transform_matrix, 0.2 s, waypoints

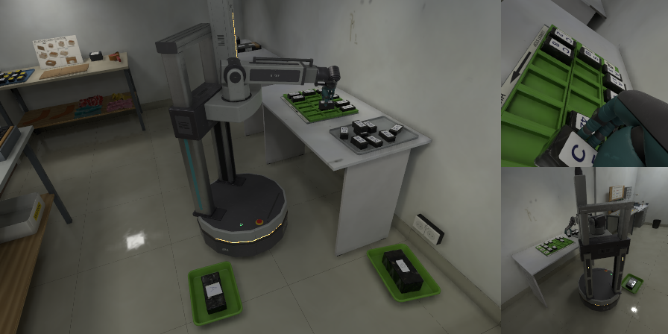R 466 337 839, 0 0 -100, -30 95 0, 40, tips 15 17 122, 21 72 123, 4 72 123, -12 71 120, -28 68 108. Base. Camera 701 -1399 1587, -33 75 -57, 93 35 -8
matrix: -0.955 -0.297 0.003 0.466 -0.297 0.955 -0.003 0.337 -0.002 -0.004 -1.000 0.839; gripper: 0.040; thumb: 0.015 0.017 0.122; index: 0.021 0.072 0.123; middle: 0.004 0.072 0.123; ring: -0.012 0.071 0.120; little: -0.028 0.068 0.108
base: 0.000 0.000 0.000

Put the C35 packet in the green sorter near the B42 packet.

matrix: -0.876 -0.482 -0.008 0.407 -0.482 0.876 -0.004 0.362 0.009 0.001 -1.000 0.828; gripper: 0.025; thumb: 0.016 0.029 0.119; index: 0.021 0.065 0.122; middle: 0.004 0.068 0.121; ring: -0.012 0.069 0.119
